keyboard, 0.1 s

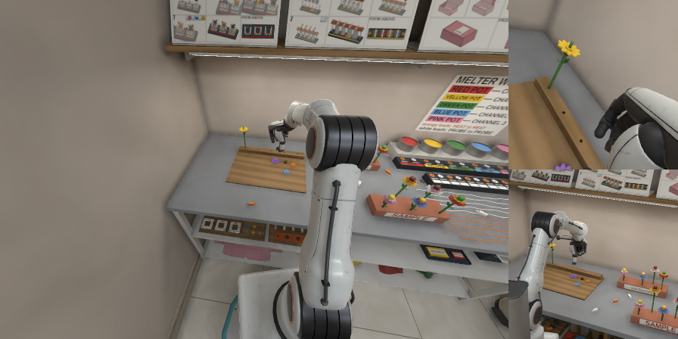R 120 580 764, 0 100 0, -30 0 96, 32, tips 23 29 158, 23 104 160, 9 62 106, -14 57 94, -31 55 85. Base. Camera 689, 0 71 71, 100 0 0

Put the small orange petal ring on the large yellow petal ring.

> d19 f10 s9 q3
